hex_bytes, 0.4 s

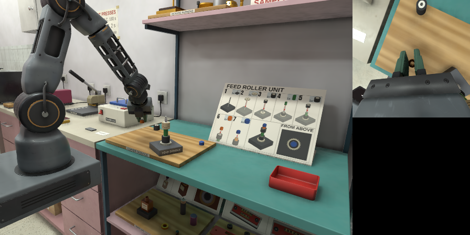R -145 229 954, 2 80 60, 100 -1 -3, 16. Base. Camera 1208, 0 23 97, 100 -2 0

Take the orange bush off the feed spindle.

69B7BCA43800800800FF5800800800
